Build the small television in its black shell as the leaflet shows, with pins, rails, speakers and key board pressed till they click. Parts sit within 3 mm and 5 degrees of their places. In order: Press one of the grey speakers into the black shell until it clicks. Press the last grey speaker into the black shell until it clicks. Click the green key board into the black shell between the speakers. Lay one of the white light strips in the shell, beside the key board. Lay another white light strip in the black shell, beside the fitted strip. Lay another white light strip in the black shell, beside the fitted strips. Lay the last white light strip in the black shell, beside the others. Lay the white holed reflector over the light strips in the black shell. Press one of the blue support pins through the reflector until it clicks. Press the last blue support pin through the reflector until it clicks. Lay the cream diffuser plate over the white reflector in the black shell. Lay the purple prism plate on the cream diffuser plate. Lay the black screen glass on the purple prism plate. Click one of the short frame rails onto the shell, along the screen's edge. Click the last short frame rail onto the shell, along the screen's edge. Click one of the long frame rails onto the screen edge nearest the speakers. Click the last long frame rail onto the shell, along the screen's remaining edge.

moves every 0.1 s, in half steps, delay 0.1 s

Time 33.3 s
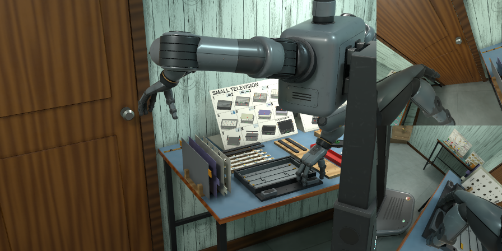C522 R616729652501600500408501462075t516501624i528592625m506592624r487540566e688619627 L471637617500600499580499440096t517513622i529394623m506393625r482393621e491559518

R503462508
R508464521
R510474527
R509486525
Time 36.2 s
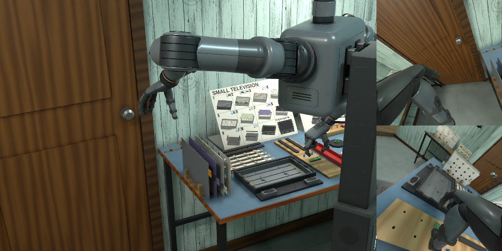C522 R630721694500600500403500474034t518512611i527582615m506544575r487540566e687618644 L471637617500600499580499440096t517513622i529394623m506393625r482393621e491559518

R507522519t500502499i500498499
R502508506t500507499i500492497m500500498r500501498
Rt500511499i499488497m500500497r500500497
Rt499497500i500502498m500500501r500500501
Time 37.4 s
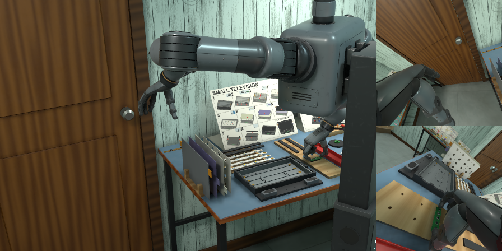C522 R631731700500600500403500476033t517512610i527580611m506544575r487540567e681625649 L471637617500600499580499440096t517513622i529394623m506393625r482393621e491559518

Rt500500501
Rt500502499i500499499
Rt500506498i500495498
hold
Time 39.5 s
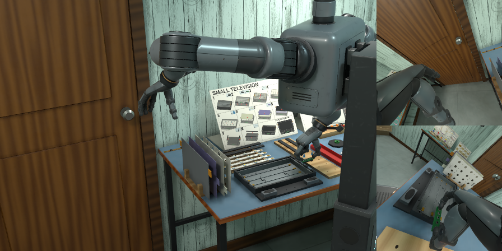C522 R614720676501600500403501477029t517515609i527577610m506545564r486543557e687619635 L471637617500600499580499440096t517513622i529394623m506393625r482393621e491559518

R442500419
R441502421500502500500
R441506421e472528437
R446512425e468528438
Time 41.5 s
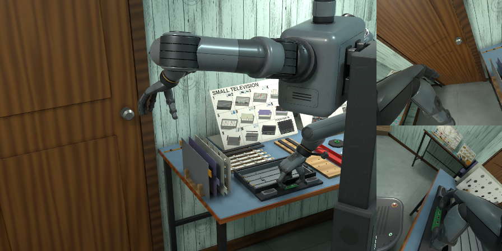C522 R592731644501600500403501477030t517515609i527577609m506545564r486543556e676631617 L471637617500600499580499440096t517513622i529394623m506393625r482393621e491559518

R501508502
R501514502
R501518502
R501522502
R501524502
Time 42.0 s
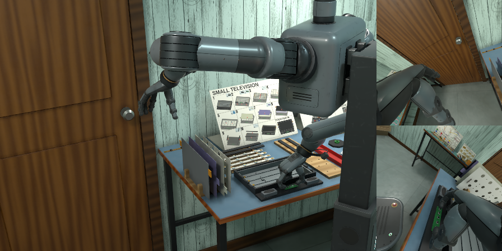C522 R592732644500600501403501477030t517515608i527578608m506545564r486543556e676631618 L471637617500600499580499440096t517513622i529394623m506393625r482393621e491559518

R501526502
Rt500505501i499495501
Rt500503501i500496501m500499501r500499502
R501520502m500499502r500499503
R501512502
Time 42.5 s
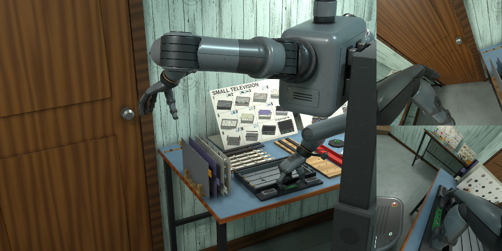C522 R592732644501600501403501477030t517515608i527578608m506545564r486543557e675631618 L471637617500600499580499440096t517513622i529394623m506393625r482393621e491559518

R501506502m500500503r500499502
R501502502e497500492
R501500502e497500492
Re499500498
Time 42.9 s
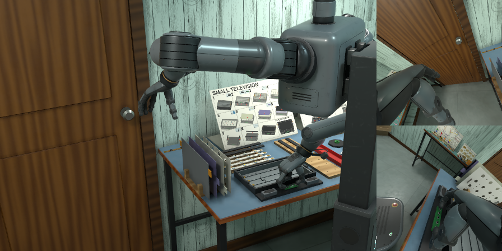C522 R592732644501600500403501477029t517515609i527577609m506544568r487541560e675631617 L471637617500600499580499440096t517513622i529394623m506393625r482393621e491559518

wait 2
Ri500498500
Rt500501500i500499500
Rt500499501i500501500
Rt500498502i500501501
R500498500i500502501
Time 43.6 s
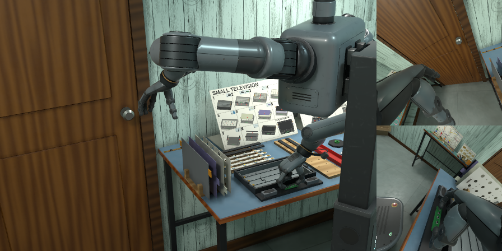C522 R592731644501600500403501477030t517514609i527578609m506544568r487541560e676631617 L471637617500600499580499440096t517513622i529394623m506393625r482393621e491559518

R500482500t500498502
R499462503i500501501
R494454513t500499500i500501502m500500503r500499503
R489458524m500500505r500499505
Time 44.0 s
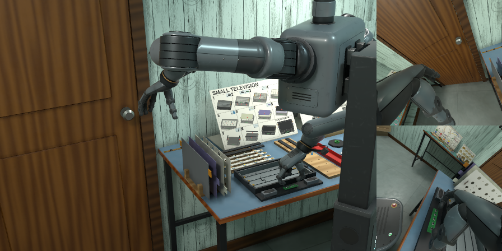C522 R591725645501600501403501477033t517512611i527580611m506544569r487541561e678629616 L471637617500600499580499440096t517513622i529394623m506393625r482393621e491559518

R488470526m500500505r500499505
R489482521
R493492511m500500502r500500502
hold
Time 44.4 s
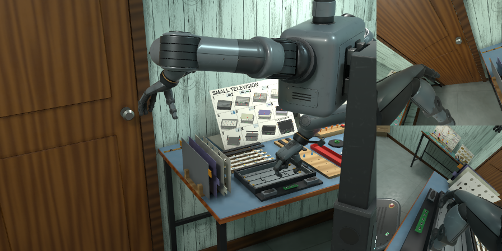C522 R589720649501600500403501477034t517512611i527580612m506544574r487540566e678629618 L471637617500600499580499440096t517513622i529394623m506393625r482393621e491559518

hold
hold
R493490519t500506497i500494497
R482480539500496500500t500511497i499489497
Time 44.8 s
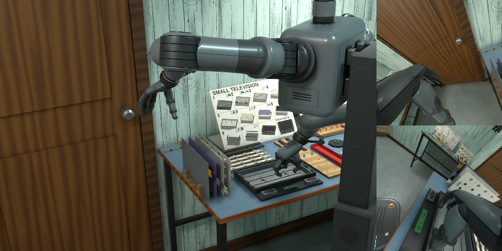C522 R589720650501600500403501477033t517512611i527580612m506544574r487540566e678629618 L471637617500600499580499440096t517513622i529394623m506393625r482393621e491559518

R471482563500494500500t500511497i499489497e484524550
R465492579498494501500t500504499i500499499e472532565
R461498588498492501500t500502499i500499499m500500499r500500499
R459502589499492503500t500497500i500497500m500500501r500500501
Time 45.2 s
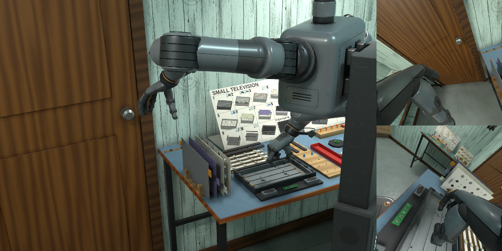C522 R582717664500600500404500473018t517523608i526571609m506544574r487540566e674634628 L471637617500600499580499440096t517513622i529394623m506393625r482393621e491559518

R458508588501492502500t500501500m500500501r500500501
R460512587501492502500t500501500i500500501
R460516587499492503500t500503499i500498499m500500499r500500499
R462520586499494503500t500501500i500499500m500499500r500500499e439516564
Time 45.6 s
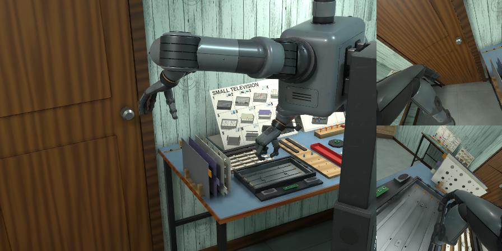C522 R573719683498600500406498467016t517523607i526568609m506544575r487540567e665639646 L471637617500600499580499440096t517513622i529394623m506393625r482393621e491559518

R466526578500494500500i500498499m500499500e437514554
R472532565500494500500t500503500i500496499m500500498r500500499
R482532542t500501500i500499500m500501500r500500501
R489526521t500501500i500501501r500500501
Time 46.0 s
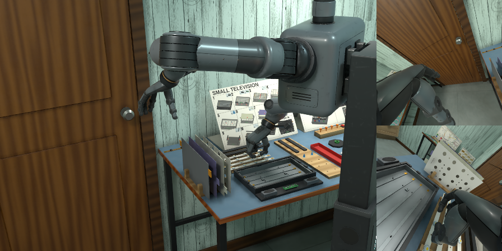C522 R566726699498600498407497462012t517526607i526565608m506544574r487540566e649642660 L471637617500600499580499440096t517513622i529394623m506393625r482393621e491559518

R497516507m500500501
hold
Ri500501500
hold
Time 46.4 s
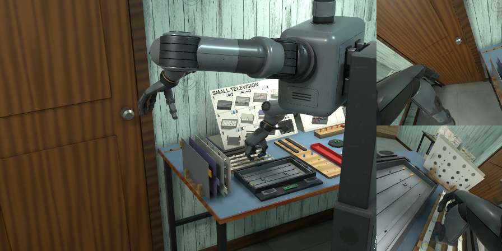C522 R565728700497600499407497463013t517526607i526566609m506544575r487540567e648642661 L471637617500600499580499440096t517513622i529394623m506393625r482393621e491559518

R499502498
R496512498501498502500
R495522496
R496522498
R497516499
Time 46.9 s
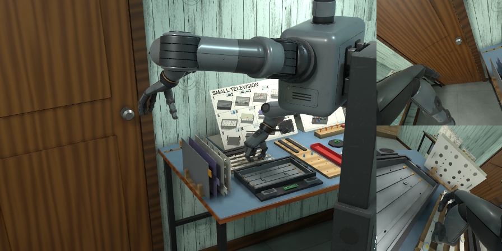C522 R565731699497600499408497462013t517526607i526567609m506544575r487540567e646643661 L471637617500600499580499440096t517513622i529394623m506393625r482393621e491559518

R500510500
R502504499
hold
hold
Rt500502500i500497500
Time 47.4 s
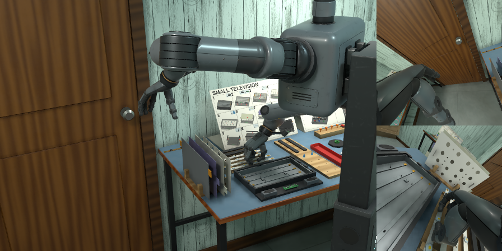C522 R564733699497600499408497462013t517526607i526567609m506544575r487540567e645643661 L471637617500600499580499440096t517513622i529394623m506393625r482393621e491559518

Rt500505500i500495500
Ri500495500
Ri500495500
Ri500495500
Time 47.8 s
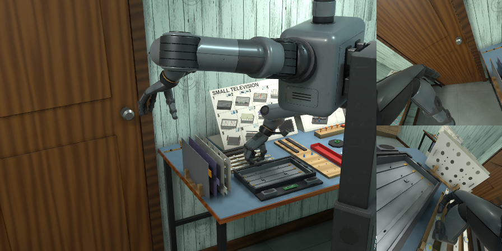C522 R564733699497600499408497462006t517530607i525561609m506544575r487540567e645643661 L471637617500600499580499440096t517513622i529394623m506393625r482393621e491559518

Rt500501500i500495500
Rt500502500i500495500
Rt500503500i500495500
Rt500504500i500495500
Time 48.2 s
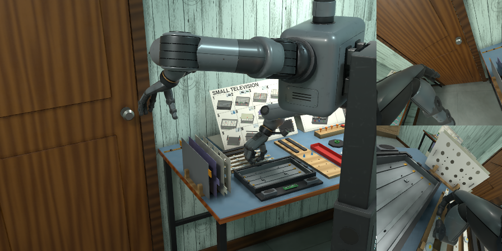C522 R564733699497600499408497462001t517532607i525556609m506544575r487540567e645643661 L471637617500600499580499440096t517513622i529394623m506393625r482393621e491559518

Rt500501500i500499499
Rt500503498i500497497m500500498r500500498
Rt501505497i500495496m500500497r500500497
Rm500500497r500500497
